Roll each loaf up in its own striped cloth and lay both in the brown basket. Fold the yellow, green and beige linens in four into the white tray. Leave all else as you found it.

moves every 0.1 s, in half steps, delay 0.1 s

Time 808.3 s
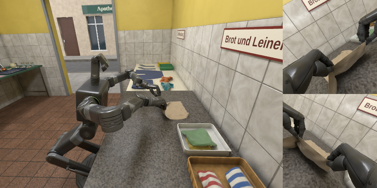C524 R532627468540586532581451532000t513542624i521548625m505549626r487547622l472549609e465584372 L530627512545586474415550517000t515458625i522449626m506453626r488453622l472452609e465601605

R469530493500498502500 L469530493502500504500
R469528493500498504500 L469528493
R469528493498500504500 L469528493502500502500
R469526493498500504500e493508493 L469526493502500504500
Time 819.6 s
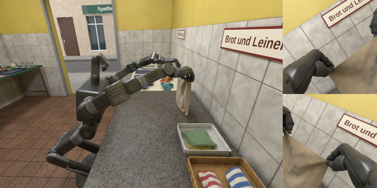C524 R574572463551579535576440525000t513542624i521548625m505549626r487547622l472549609e471563391 L572573523558578478422561513000t515461625i521450626m506452626r487453622l472451609e473579590

hold
hold
hold
hold
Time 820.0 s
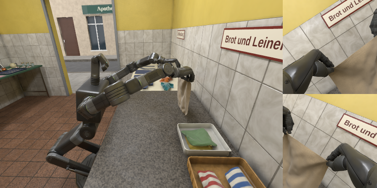C524 R574572463551579535576440525000t513542624i521548625m505549626r487547622l472549609e471563391 L572573523558578478422561513000t515461625i521450626m506452626r487453622l472451609e473579590

hold
hold
hold
hold
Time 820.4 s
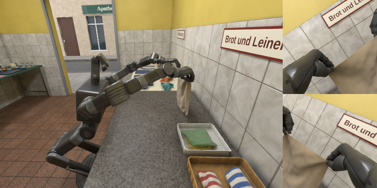C524 R574572463551579535576440525000t513542624i521548625m505549626r487547622l472549609e471563391 L572573523558578478422561513000t515461625i521450626m506452626r487453622l472451609e473579590

hold
hold
hold
hold
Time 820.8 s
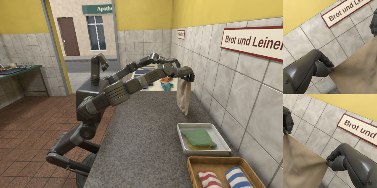C524 R574572463551579535576440525000t513542624i521548625m505549626r487547622l472549609e471563391 L572573523558578478422561513000t515461625i521450626m506452626r487453622l472451609e473579590

hold
hold
hold
hold
